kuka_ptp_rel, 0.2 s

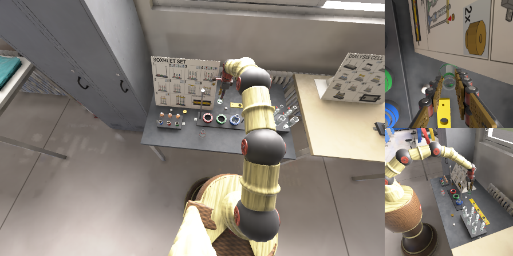R joints -15 57 19 54 0 49 94, 768 200 812, 1 0 -100, 98 19 1, 24. Torso joints 268. Base. Camera 40 212 1736, 40 12 -91, 29 -96 0

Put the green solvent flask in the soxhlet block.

PTP_REL {A1 -0.03, A2 -3.53, A3 0.81, A4 2.85, A5 -0.03, A6 -0.12, A7 -1.45}
GRIP(19.4)
